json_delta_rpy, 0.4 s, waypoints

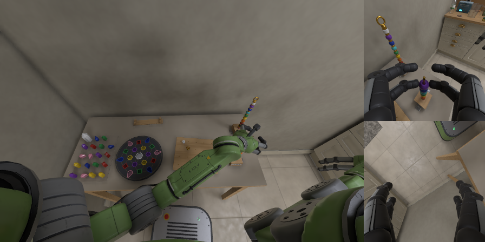R 300 -634 219, 0 0 -100, 51 86 0, 126, tips 18 -74 147, 18 74 147, -18 74 147, -18 -74 147. L 435 -298 258, 51 -68 -53, -80 -60 0, 24, tips 18 20 131, 18 -20 131, -18 -17 130, -18 17 130. Base. Camera 105 1 816, 58 4 -81, 6 -100 0

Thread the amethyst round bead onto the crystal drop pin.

{"right": {"position": {"x": -0.1, "y": 0.0, "z": 0.1}}, "left": {"position": {"x": -3.2, "y": 4.6, "z": 0.1}, "grip": 0.20, "thumb": {"thumb_x": 0.0, "thumb_y": 0.4, "thumb_z": -0.1}, "index": {"index_x": 0.0, "index_y": -0.8, "index_z": 0.0}, "middle": {"middle_x": 0.0, "middle_y": -2.2, "middle_z": -0.2}, "ring": {"ring_x": 0.0, "ring_y": 2.8, "ring_z": 0.0}}, "base": {"forward": -0.1, "left": 0.0, "turn_left": 0.0}}
